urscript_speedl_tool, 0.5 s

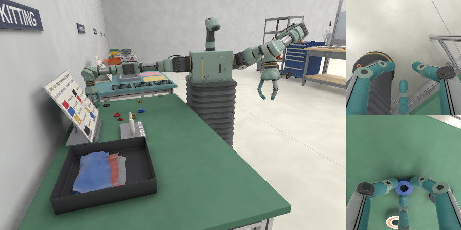R -595 466 1449, 0 100 0, 100 0 3, 29, tips 0 -20 146, 20 11 146, -21 12 146. L 501 341 1072, 1 99 -17, 6 -17 -98, 38, tips 0 27 146, 23 -13 146, -23 -13 146. Base. Camera 481, -2 37 93, 100 5 0

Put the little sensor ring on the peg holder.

speedl(in_tool([-0.001, 0.001, -0.014, 0.00, 0.00, 0.00]), a=5) # right
rq_move(229) # right
set_thumb([0.000, 0.000, 0.000]) # right
set_index([0.000, 0.000, 0.000]) # right
set_middle([0.000, 0.000, 0.000]) # right
speedl(in_tool([0.000, 0.000, 0.000, 0.00, 0.00, 0.00]), a=5) # left
rq_move(188) # left
set_thumb([0.000, 0.000, 0.000]) # left
set_index([0.000, 0.000, 0.000]) # left
set_middle([0.000, 0.000, 0.000]) # left
set_base([0.000, 0.000, 0.000])
